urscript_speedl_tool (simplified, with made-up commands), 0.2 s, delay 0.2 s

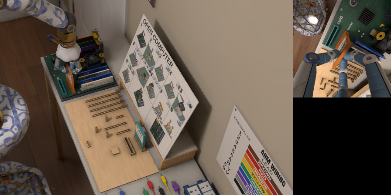R -205 1403 1224, 0 100 1, 92 0 40, 8, tips 0 -14 145, 7 8 143, -7 8 144. Base. Camera 1516, 5 78 62, 100 -6 0

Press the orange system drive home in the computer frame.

speedl(in_tool([-0.038, 0.022, -0.140, 0.00, 0.00, 0.00]), a=5)
rq_move(243)
set_thumb([0.000, 0.000, 0.000])
set_index([0.000, 0.000, 0.000])
set_middle([0.000, 0.000, 0.000])
set_base([0.000, 0.000, 0.00])
